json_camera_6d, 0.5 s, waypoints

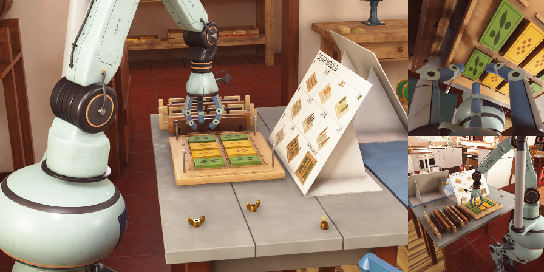R -4 -38 1846, 1 95 32, 11 32 -94, 44, tips 0 -33 147, 25 14 147, -24 14 147. Base. Camera 622, -3 -95 -31
{"arm": {"position": [-0.004, -0.038, 1.846], "rotation": [0.994, -0.047, 0.095, 0.105, 0.317, -0.943], "gripper": 0.044, "thumb": [0.000, -0.033, 0.147], "index": [0.025, 0.014, 0.147], "middle": [-0.024, 0.014, 0.147]}, "base": [0.000, 0.000, 0.000]}

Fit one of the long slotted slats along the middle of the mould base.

{"arm": {"position": [0.016, -0.084, 1.938], "rotation": [0.994, -0.046, 0.096, 0.105, 0.316, -0.943], "gripper": 0.022, "thumb": [0.000, -0.020, 0.146], "index": [0.016, 0.009, 0.146], "middle": [-0.015, 0.009, 0.146]}, "base": [0.000, 0.000, 0.000]}
